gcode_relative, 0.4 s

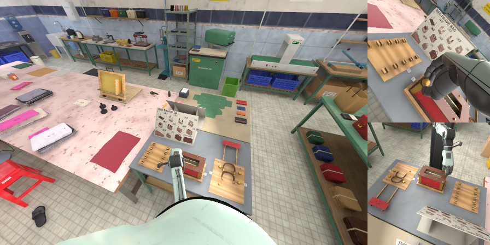R 475 260 159, 0 -1 -100, 91 42 0, 30, tips 19 31 148, 31 80 150, 8 80 149, -13 48 79. Base. Head 23 46. Camera 104 31 1011, 64 27 -72, 39 -92 0

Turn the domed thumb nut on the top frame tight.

G91 G1 X0.3 Y-0.5 Z-0.3 A-0.2 B0.0 C25.0 S29.9
